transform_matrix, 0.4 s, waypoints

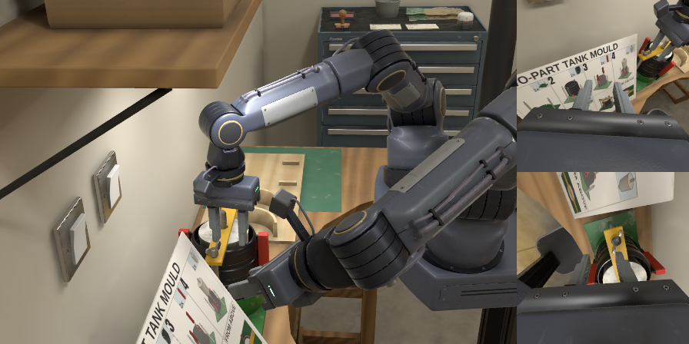R 498 151 1017, 0 0 -100, 94 -34 0, 41. L 468 445 1128, 61 -55 -57, -67 -74 0, 34. Base. Camera 470 1160 1662, -3 -89 -45, -100 5 -3
right matrix: 0.339 0.941 0.001 0.498 0.941 -0.339 0.005 0.151 0.005 -0.001 -1.000 1.017; gripper: 0.041
left matrix: 0.427 -0.671 0.606 0.468 -0.382 -0.742 -0.551 0.445 0.819 0.004 -0.573 1.128; gripper: 0.034
base: 0.000 0.000 0.000

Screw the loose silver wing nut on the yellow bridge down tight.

right matrix: 0.231 0.973 0.001 0.486 0.973 -0.231 0.003 0.182 0.003 0.000 -1.000 1.016; gripper: 0.040
left matrix: 0.428 -0.670 0.606 0.468 -0.382 -0.742 -0.551 0.445 0.819 0.004 -0.573 1.128
